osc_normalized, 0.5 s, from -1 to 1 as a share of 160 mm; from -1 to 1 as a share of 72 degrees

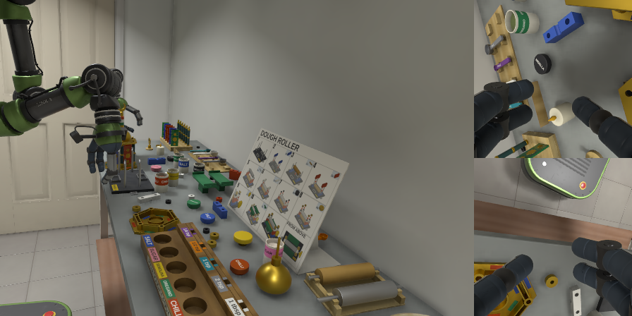R 401 -264 156, -17 29 -94, -47 81 34, 32, tips 0 -25 145, 12 24 146, -12 24 146. L 471 416 153, 67 -25 -70, -66 24 -71, 31, tips 0 25 145, 12 -24 146, -12 -24 146. Base. Camera 500 -1146 456, 28 92 -26, 96 -26 10

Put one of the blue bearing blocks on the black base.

[0.001, -0.006, -0.002, 0.000, 0.000, 0.000, 0.49, 0.000, 0.000, 0.000, 0.000, 0.000, 0.000, 0.000, 0.000, 0.000, 0.001, -0.006, 0.002, 0.000, 0.000, 0.000, 0.50, 0.000, 0.000, 0.000, 0.000, 0.000, 0.000, 0.000, 0.000, 0.000, 0.415, -0.687, 0.199]
